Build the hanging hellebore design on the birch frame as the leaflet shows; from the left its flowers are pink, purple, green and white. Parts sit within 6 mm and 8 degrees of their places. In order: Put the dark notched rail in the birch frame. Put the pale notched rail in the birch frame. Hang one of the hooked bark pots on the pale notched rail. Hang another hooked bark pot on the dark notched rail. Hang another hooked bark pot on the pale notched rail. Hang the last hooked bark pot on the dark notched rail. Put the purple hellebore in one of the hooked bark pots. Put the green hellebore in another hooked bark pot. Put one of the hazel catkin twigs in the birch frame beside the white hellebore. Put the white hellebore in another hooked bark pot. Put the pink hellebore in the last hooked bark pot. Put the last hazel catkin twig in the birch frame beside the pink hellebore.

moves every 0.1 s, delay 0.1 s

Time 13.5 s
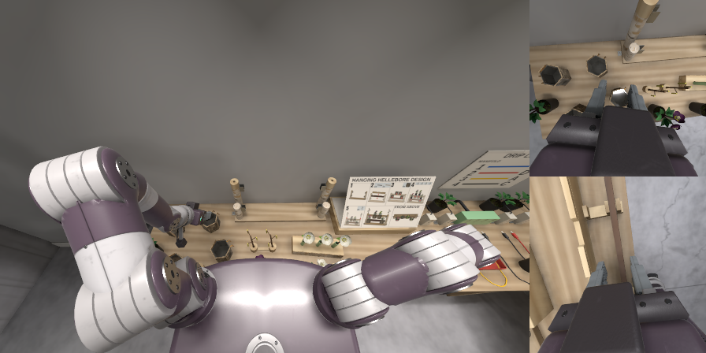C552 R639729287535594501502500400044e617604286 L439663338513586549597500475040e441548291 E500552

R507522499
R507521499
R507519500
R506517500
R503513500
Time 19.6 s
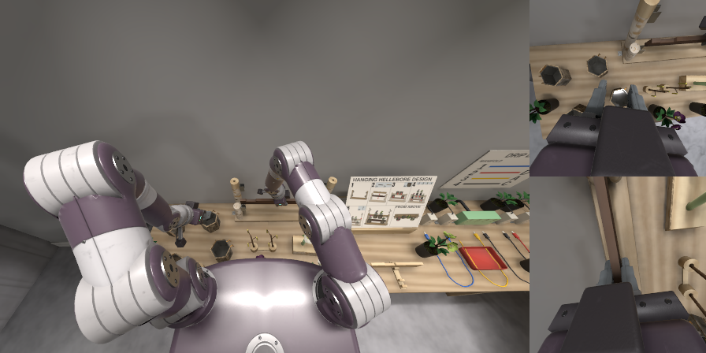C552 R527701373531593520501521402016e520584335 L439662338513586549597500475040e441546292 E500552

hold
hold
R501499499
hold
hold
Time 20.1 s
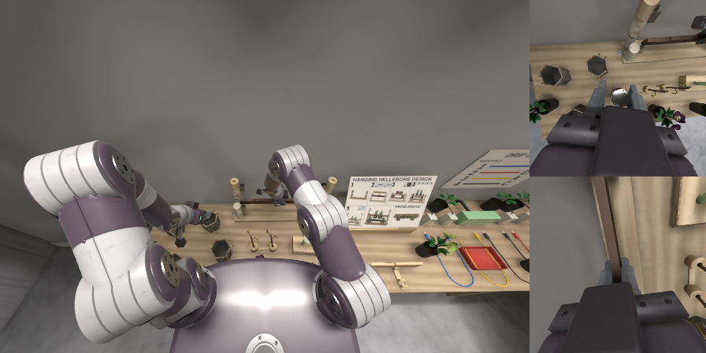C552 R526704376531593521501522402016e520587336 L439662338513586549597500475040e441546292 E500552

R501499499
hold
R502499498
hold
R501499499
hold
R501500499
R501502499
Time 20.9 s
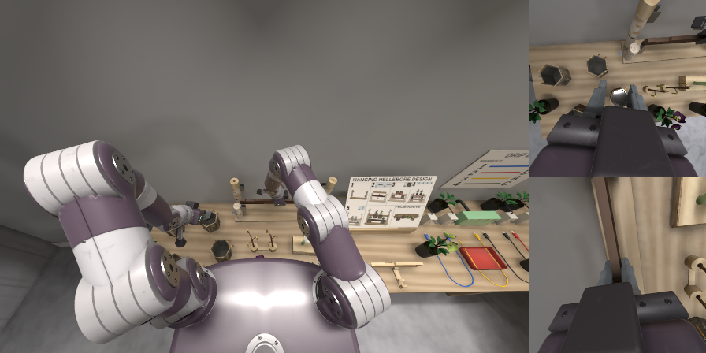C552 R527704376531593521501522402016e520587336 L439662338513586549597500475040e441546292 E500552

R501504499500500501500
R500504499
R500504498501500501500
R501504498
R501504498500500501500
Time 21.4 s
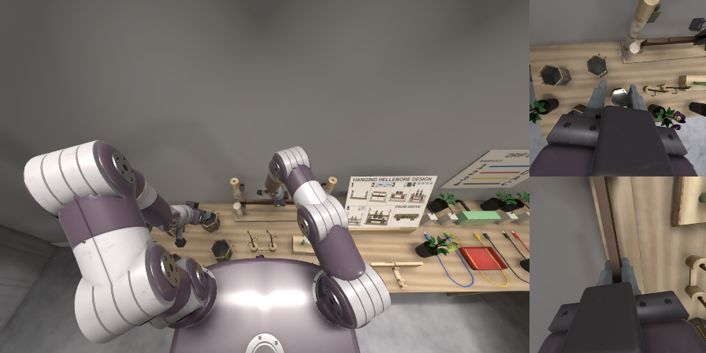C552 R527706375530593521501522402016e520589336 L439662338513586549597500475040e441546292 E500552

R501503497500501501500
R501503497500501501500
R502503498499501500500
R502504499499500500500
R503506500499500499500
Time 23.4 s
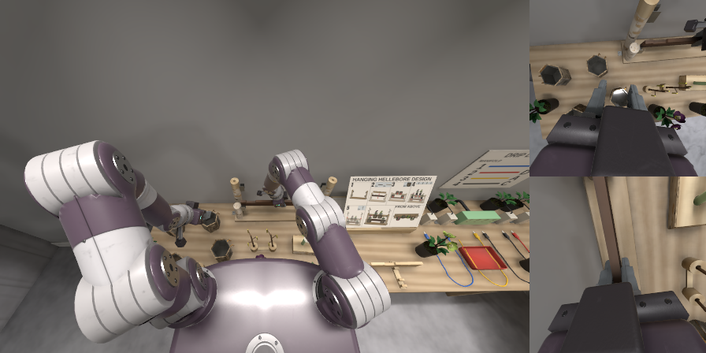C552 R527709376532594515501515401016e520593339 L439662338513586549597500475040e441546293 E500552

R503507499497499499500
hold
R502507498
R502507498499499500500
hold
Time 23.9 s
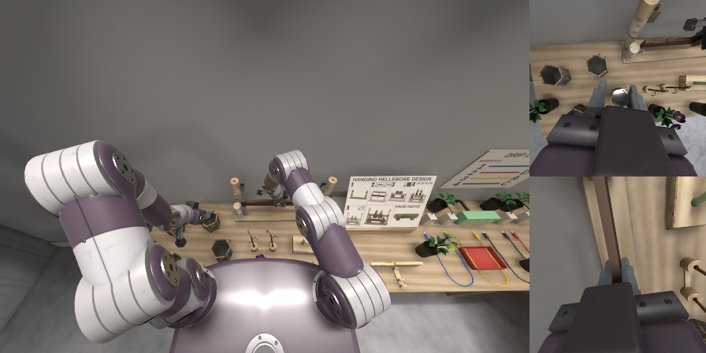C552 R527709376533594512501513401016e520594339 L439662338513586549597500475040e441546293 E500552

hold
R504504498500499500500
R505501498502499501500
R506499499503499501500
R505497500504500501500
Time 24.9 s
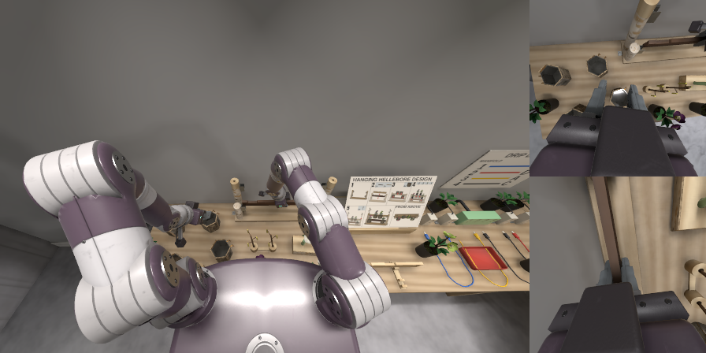C552 R529708375531593519501520402016e521591338 L439662338513586549597500475040e441546292 E500552

hold
hold
R500500499500500501500
R500501500
R500501500501501501500
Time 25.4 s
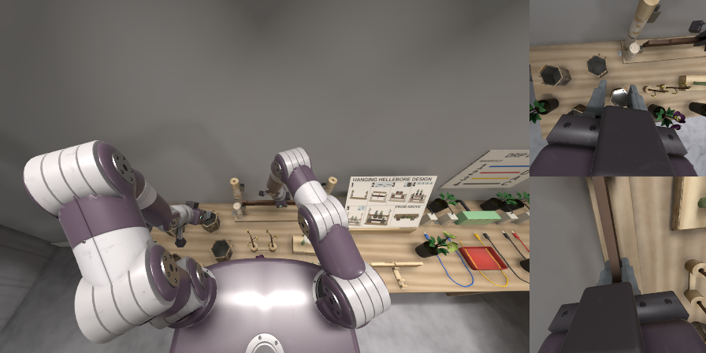C552 R529708375530593519501519402016e521591338 L439662338513586549597500475040e441546292 E500552

R499501499501501502500
R500502497
R501502497500501502500
R502503497499502500500
R502504498
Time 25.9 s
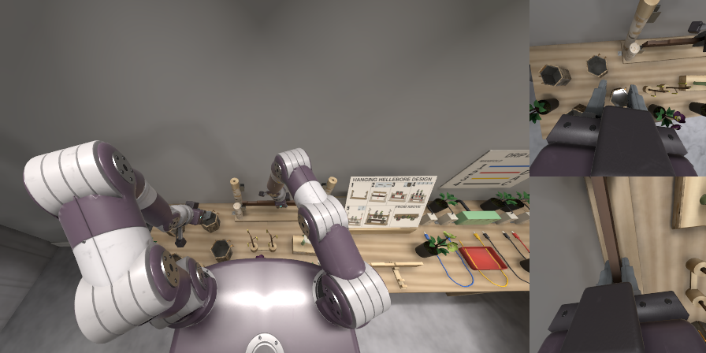C552 R529709375529594519500520402016e521591338 L439662338513586549597500475040e441546292 E500552

R503506499499501499500
R503507499499501498500
R503508498499500498500
R503509496499499499500
R503509496498499499500
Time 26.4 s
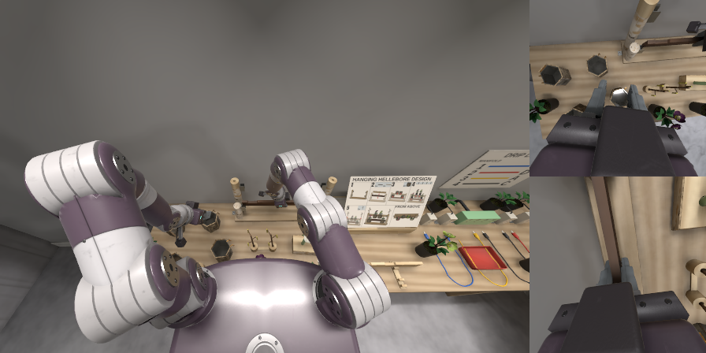C552 R529710376531593519500520402016e521593339 L439662338513586549597500475040e441546293 E500552

R503508496497499499500
R503508497496500500500
R503507497496500500500
R503507497
R503508497497500499500
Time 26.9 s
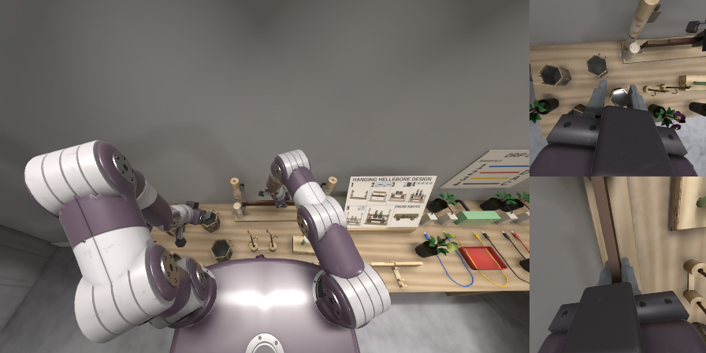C552 R529710376531594516501516401016e521593339 L439662338513586549597500475040e441546293 E500552

hold
R503508497497500499500
R503507497497500499500
R503507498497500500500
R503507498497500500500
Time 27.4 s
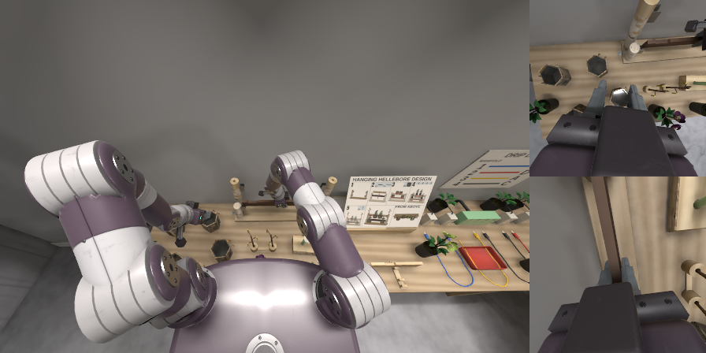C552 R529711376532594512501513401016e521594339 L439662338513586549597500475040e441546292 E500552

hold
R503508498498500499500
hold
hold
hold
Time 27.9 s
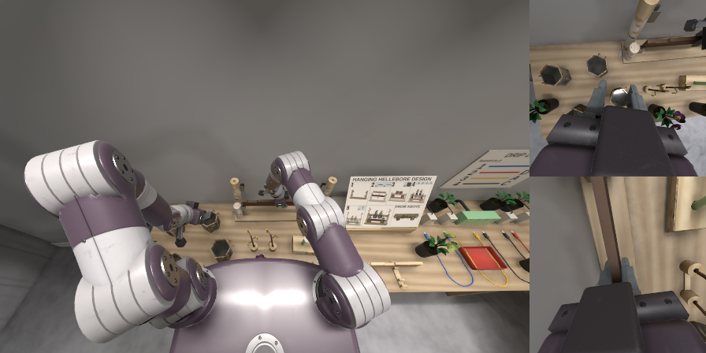C552 R529711376532594510501510401016e522595340 L439662338513586549597500475040e441546293 E500552

R502498497
R502490497500500500500
R501488499501500501500
R500493497502500502500
R499497497503500503500
R499498497503500503500
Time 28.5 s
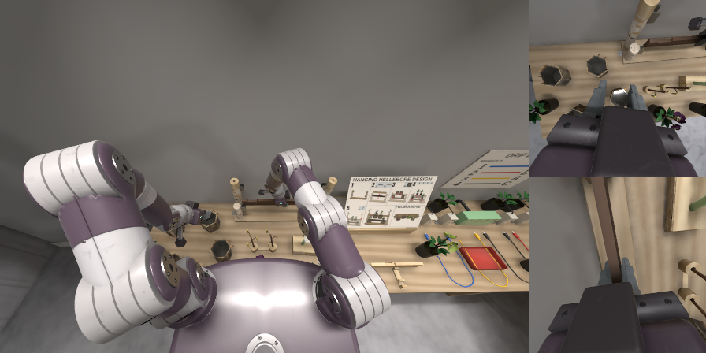C552 R529708375531594511501512401016e522592338 L439662338513586549597500475040e441546291 E500552

R499497499502500502500
R499498498502500502500
R499498498503500502500
R499498498503500502500
hold
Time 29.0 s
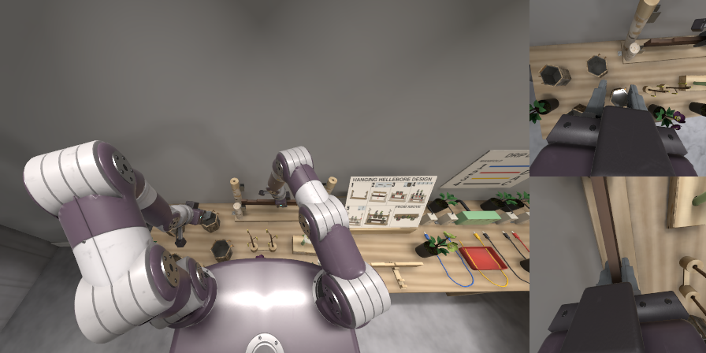C552 R528708374527595516500516401016e522589338 L439662338513586549597500475040e441546292 E500552

hold
hold
hold
R500501499
R499503500
R499503500500500501500
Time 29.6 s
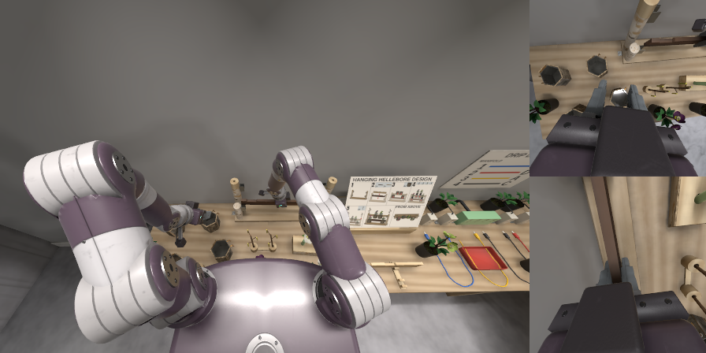C552 R528708374526595517500518402016e522589337 L439662338513586549597500475040e441546292 E500552

R500503498500501501500
R501502497
R502503498500501499500
R502503499499501498500
R502503499
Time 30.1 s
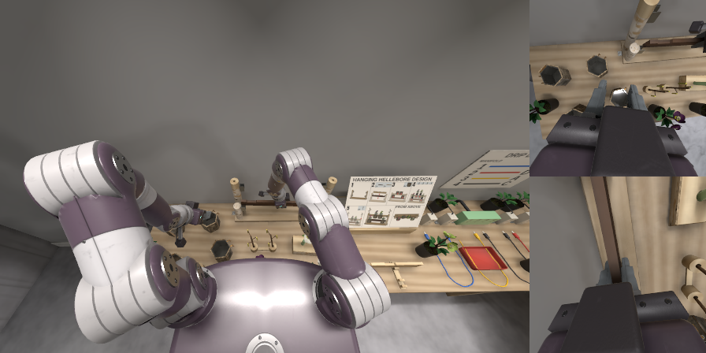C552 R528710374526595517500517402016e522591338 L439662338513586549597500475040e441546292 E500552

R502503498499500499500
hold
R501500497500499500500
R501500497500499500500
R501500498499500500500
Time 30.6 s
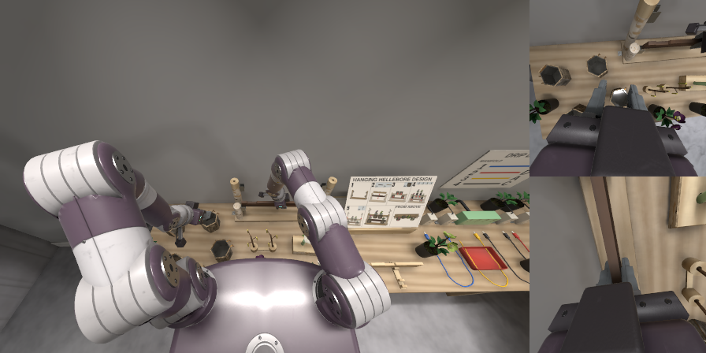C552 R528712374528595516501516401016e522593338 L439662338513586549597500475040e441546292 E500552

R501500499498500500500
hold
R501500499499500500500
R501500499498500500500
hold
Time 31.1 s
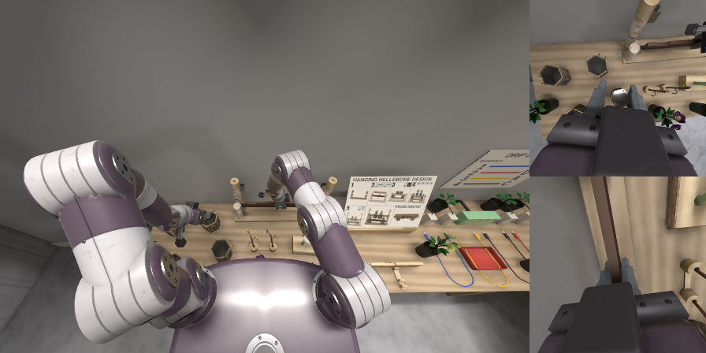C552 R528712374529595514501514401016e522594338 L439662338513586549597500475040e441546292 E500552

R501499499498500500500
hold
R501500499498501500500
hold
R501500499498500500500
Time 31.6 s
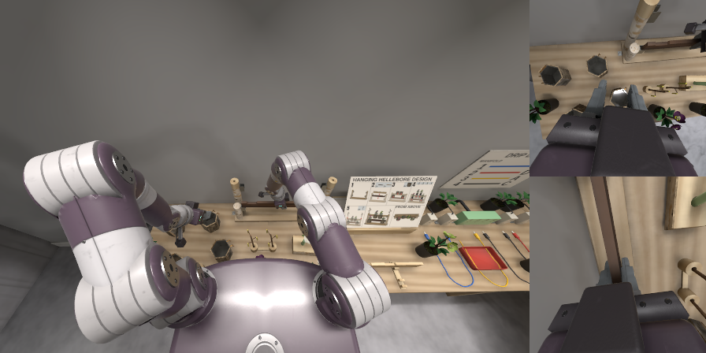C552 R528712374529595510501510401016e522595339 L439662338513586549597500475040e441546292 E500552

hold
R501499499499500500500
hold
hold
R501500499499500501500
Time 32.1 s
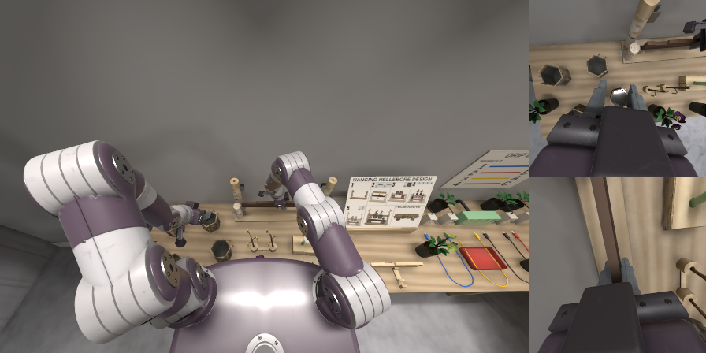C552 R528713374529595508501508400016e522596339 L439662338513586549597500475040e441546292 E500552

R501500500498501501500
R501500500498501500500
R501500499498500500500
R501501498498500500500
R500502499497500501500
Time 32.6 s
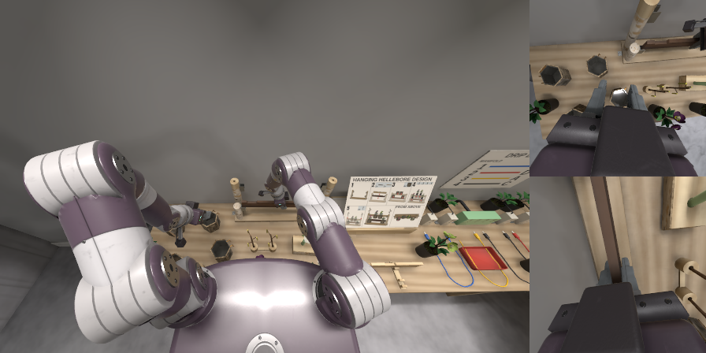C552 R528713374529595505501505400016e522597339 L439662338513586549597500475040e441546292 E500552

R501507499496500500500
R501511499497500500500
R501511499498500500500
R501509499
R501506499
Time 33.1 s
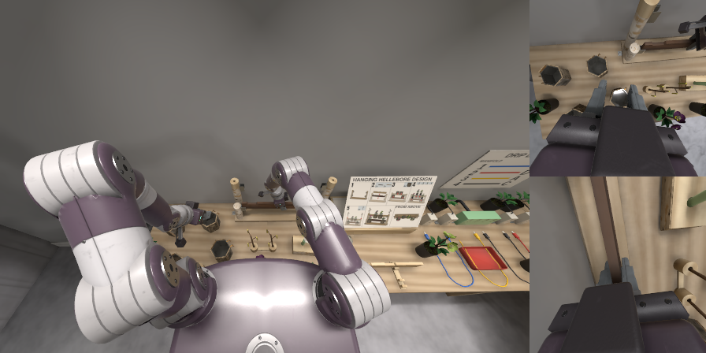C552 R528717374529596499501499400016e523603340 L439662338513586549597500475040e441546292 E500552

R501504499
R501502499
hold
hold
hold
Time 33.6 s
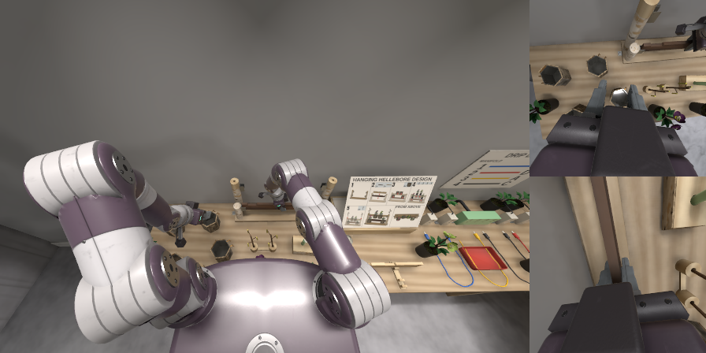C552 R528720374530595499501499400016e523605340 L439662338513586549597500475040e441546292 E500552

R501500499
hold
R501501499501500500500
R501501499502500500500
R501501499502500500500
hold
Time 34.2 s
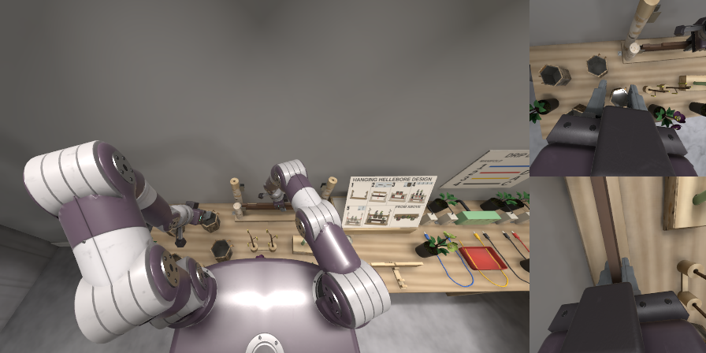C552 R528720374531595501501501400016e522606340 L439662338513586549597500475040e441546292 E500552

R500501498502500500500
R500501498
hold
hold
R501500498501500500516
hold
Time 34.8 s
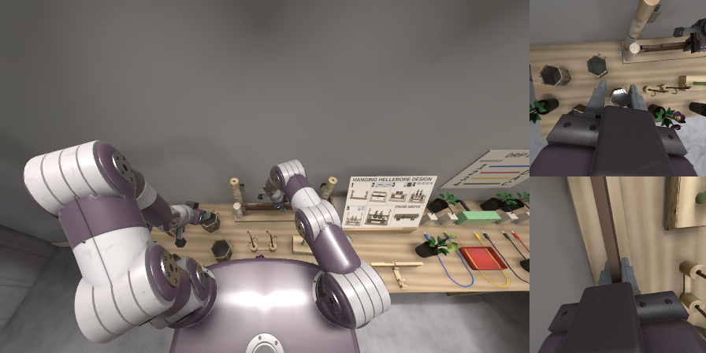C552 R528721374532595503501502400016e521606340 L439662338513586549597500475040e441546292 E500552

R501500498500500500500
hold
R499495500
R497487499
R494480499
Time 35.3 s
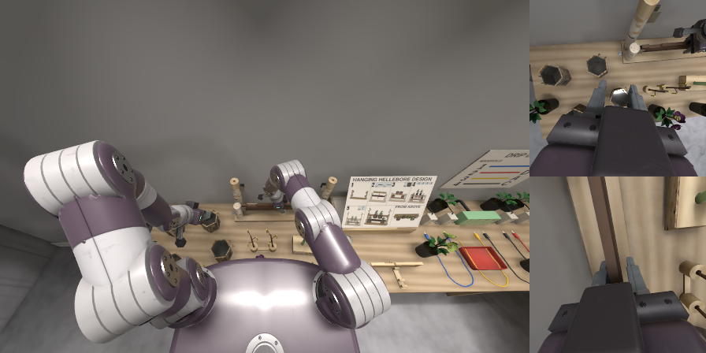C552 R528721374532595503501503400032e521605340 L439662338513586549597500475040e441546292 E500552

R493476498
R496475498500499500512
R502475497499497501500
R514476495498493501500
R530478493496487502500
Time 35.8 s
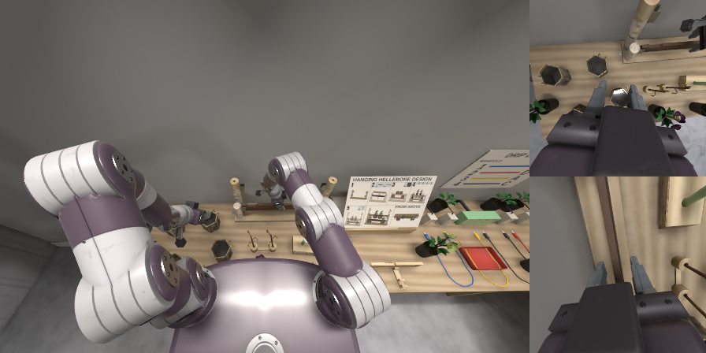C552 R526709374531595504503503400044e520594338 L439662338513586549597500475040e441546292 E500552

R540482491496483503500
R541484490496482503500
R538486491497482503500
R535488491497482503500
R532490491497481503500
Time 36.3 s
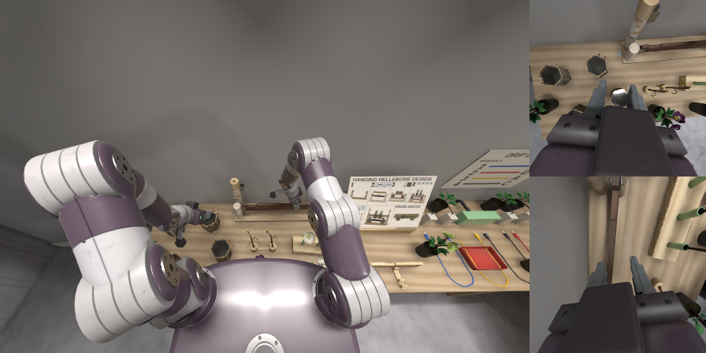C552 R543700370525597506531498405044e534581338 L439662338513586549597500475040e440546292 E500552

R530491490497481502500
R529492490498481502500
R528493490498482502500
R527495490498482502500
R526496490499481501500
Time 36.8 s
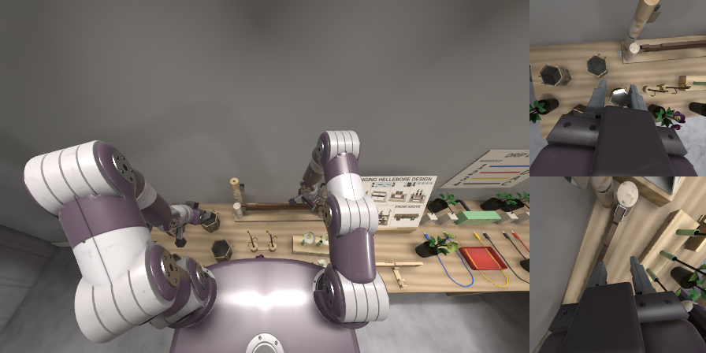C552 R559696366518598510562497422044e549574336 L439662338513586549597500475040e440546292 E500552

R525496490499481501500
R524497490499482501500
R523498490499482501500
R523498489499481501500
R522499489499481500500
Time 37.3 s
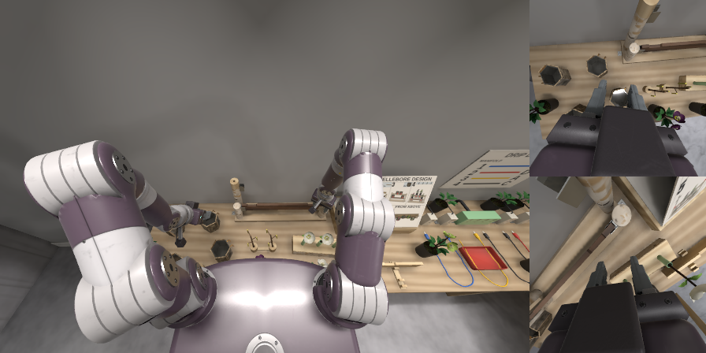C552 R572694361512598513585497447044e561571333 L439662338513586549597500475040e440546292 E500552

R522500489499481500500
R521500489499481500500
R521501488499481500500
R521502488499481500500
R520502488499481499500
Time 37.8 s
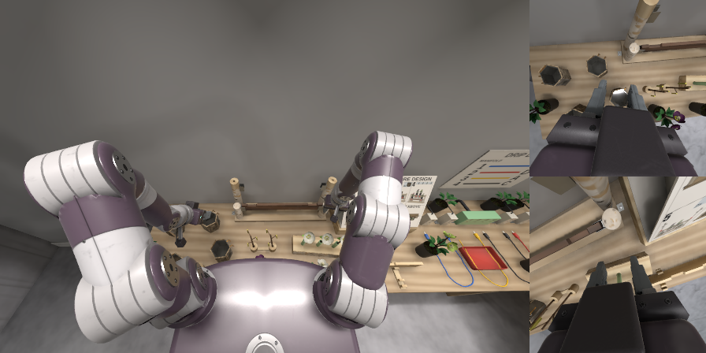C552 R584695356506599514598496480044e573571329 L439662338513586549597500475040e440546292 E500552

R520502488499481499500
R519503488499482499500
R518504487499482499500
R518504488499481499500
R518504487499481499500
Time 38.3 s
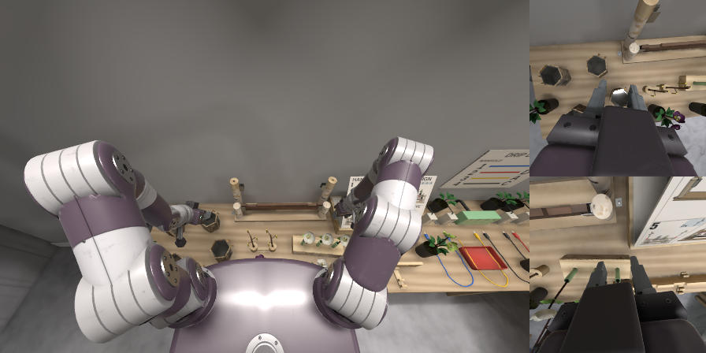C552 R594697350503599514599495515044e583572325 L439662338513586549597500475040e440546292 E500552

R518505486499481498500
R519505486499481498500
R519506485499481498500
R519507485499481498500
R518508484499482498500
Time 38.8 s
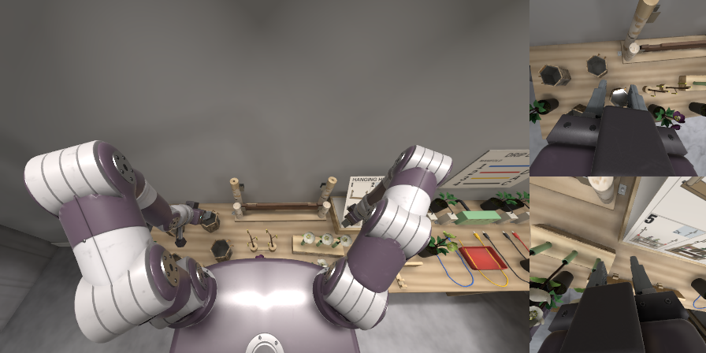C552 R604700343501599512587494548044e592575321 L439662338513586549597500475040e440546292 E500552

R519508484499482498500
R519508482498481498500
R520509482498481498500
R520510481498481498500
R520511480498482498500
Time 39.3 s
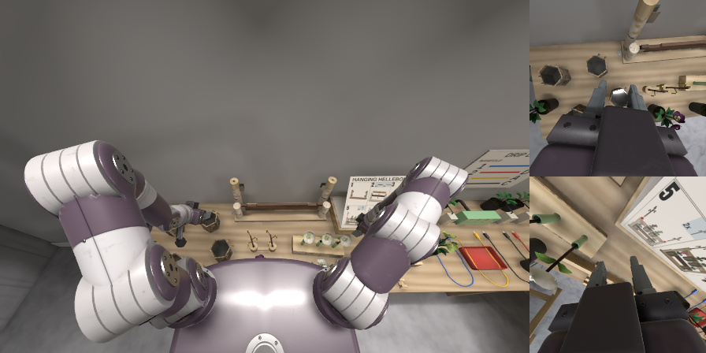C552 R615705335500600509566493575044e601580316 L439662338513586549597500475040e440546292 E500552

R520512479498482498500
R521513478498481498500
R521515476498481498500
R517512480498485498500
R508505489499493499500
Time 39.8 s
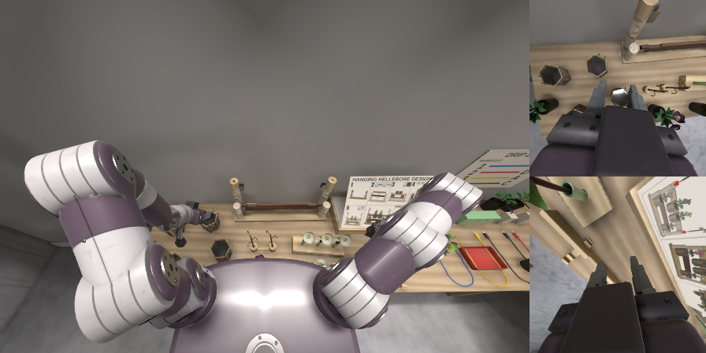C552 R626712324500600505536495593044e610587309 L439662338513586549597500475040e440546292 E500552

R501500497
hold
hold
hold
hold
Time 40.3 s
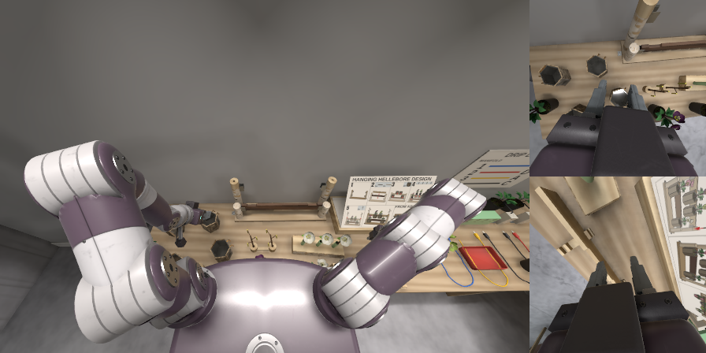C552 R628713322501600504530496595044e612589308 L439662338513586549597500475040e440546292 E500552

R498499499
R497498499
hold
hold
hold
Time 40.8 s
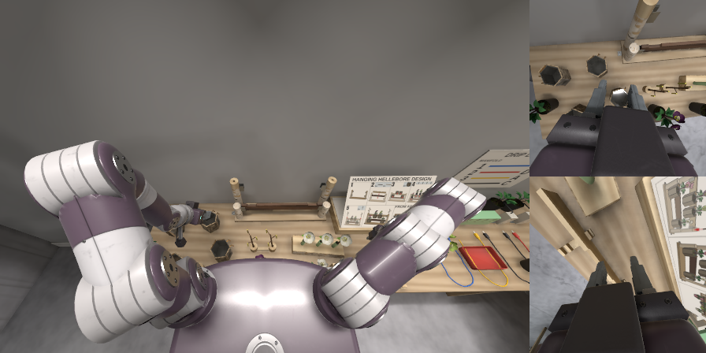C552 R628713322501600504530496595044e611589308 L439662338513586549597500475040e440546292 E500552

R510508488499492500500
R520516477498484499500
R525521470498482499500
R525521469499483499500
R521519472499486500500
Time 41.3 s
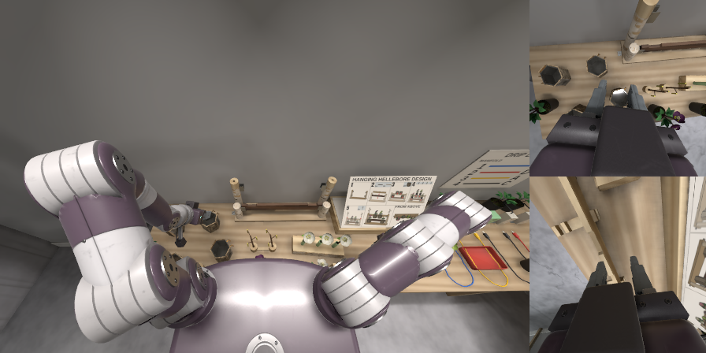C552 R636720312500600502511498599044e616595303 L439662338513586549597500475040e440546292 E500552

R515514479499489499500
R508507488
R502502495500498499500
R500499499
hold
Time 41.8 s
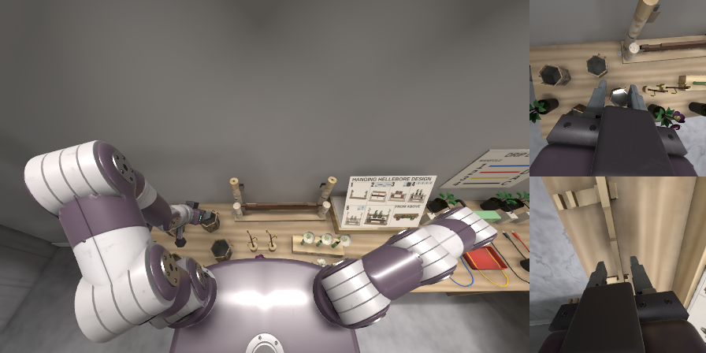C552 R641726305501600501498499600044e620602296 L438662338513586549597500475040e440546292 E500552

R500501500
R499511498
R499521497499501500500
R499526497
R500527499
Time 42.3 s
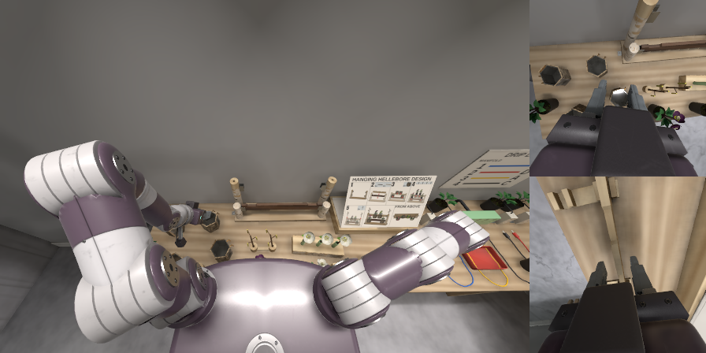C552 R642732305500600500498500600044e621606296 L439662338513586549597500475040e440546292 E500552

R500524499
R499519499
R499511499
hold
hold
